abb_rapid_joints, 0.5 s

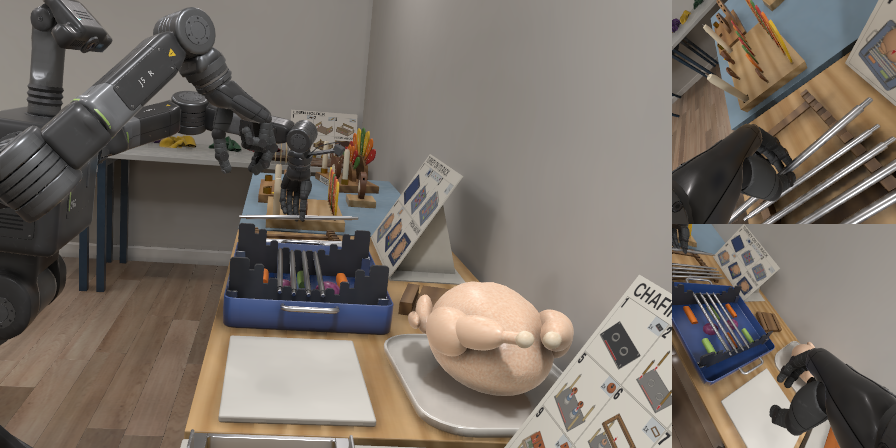R joints 112 67 -63 107 98 -94 19, 422 -292 1183, 0 0 -100, 90 43 0, 32, tips 15 23 124, 23 71 125, 7 70 126, -10 40 66, -21 39 60. L joints 116 51 -121 70 89 -88 110, 549 456 950, 3 -31 -95, 7 -95 31, 7, tips 16 -36 124, 21 -58 125, 4 -58 126, -12 -56 122, -28 -54 109. Torso joints 254. Base. Camera 488 -1456 1349, 8 97 -21, 99 -6 8
T_ROB_R: MoveAbsJ [112.0,66.7,-62.9,106.7,98.5,-93.6,19.1], vmax, fine, tool0;
T_ROB_R: g_MoveTo 32.4;
T_ROB_R: Set_thumb [14.6,23.2,124.1];
T_ROB_R: Set_index [23.3,70.7,125.2];
T_ROB_R: Set_middle [6.6,70.5,125.5];
T_ROB_R: Set_ring [-9.9,40.2,65.8];
T_ROB_R: Set_little [-21.3,39.4,59.5];
T_ROB_L: MoveAbsJ [116.0,51.5,-120.7,70.0,89.2,-88.1,110.0], vmax, fine, tool0;
T_ROB_L: g_MoveTo 6.8;
T_ROB_L: Set_thumb [16.1,-36.2,124.3];
T_ROB_L: Set_index [21.0,-58.5,125.3];
T_ROB_L: Set_middle [3.6,-57.5,125.7];
T_ROB_L: Set_ring [-12.3,-56.2,121.6];
T_ROB_L: Set_little [-27.9,-54.3,109.4];
Set_torso [254.0];
Set_base [0.0,0.0,0.0];

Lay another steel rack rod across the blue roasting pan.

T_ROB_R: MoveAbsJ [111.9,66.7,-63.0,106.7,98.4,-93.5,19.1], vmax, fine, tool0;
T_ROB_R: g_MoveTo 32.2;
T_ROB_R: Set_thumb [14.7,23.8,124.1];
T_ROB_R: Set_index [23.3,70.6,125.2];
T_ROB_R: Set_middle [6.5,69.8,125.6];
T_ROB_R: Set_little [-21.1,39.5,59.5];
T_ROB_L: MoveAbsJ [124.8,52.7,-120.1,90.1,82.1,-88.9,110.2], vmax, fine, tool0;
T_ROB_L: g_MoveTo 0.0;
T_ROB_L: Set_thumb [15.1,-50.3,119.2];
T_ROB_L: Set_index [20.9,-50.9,122.7];
T_ROB_L: Set_middle [3.9,-53.5,124.1];
T_ROB_L: Set_ring [-11.9,-55.4,121.4];
Set_base [-0.2,0.1,0.0];
